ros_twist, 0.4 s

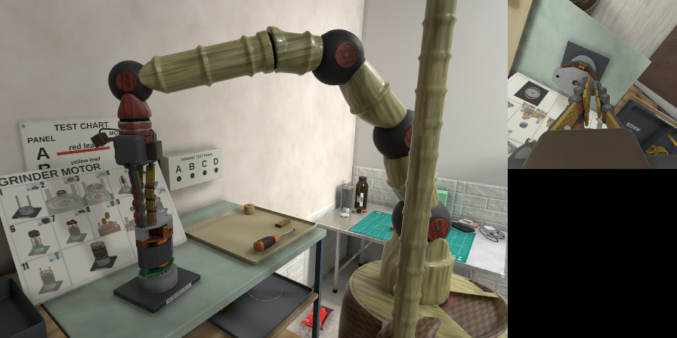R 388 547 190, 0 0 -100, -69 72 0, 8. Camera -244 781 440, 74 -64 -22, -65 -76 0

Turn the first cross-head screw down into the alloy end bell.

twist: {linear: {x: -0.004, y: 0.005, z: 0.000}, angular: {x: 0.00, y: -0.01, z: -0.82}}
gripper: {position: 0.000}
